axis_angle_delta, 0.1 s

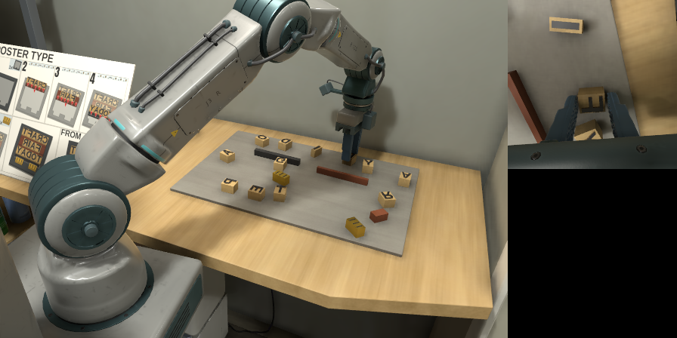R 604 -339 37, -1 -1 -100, 94 -34 0, 34. Base. Camera -306 -354 503, 83 24 -51, 28 -96 2

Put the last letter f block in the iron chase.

position: 0.0 0.0 0.0; gripper: 2.5
base: 0.0 0.0 0.0
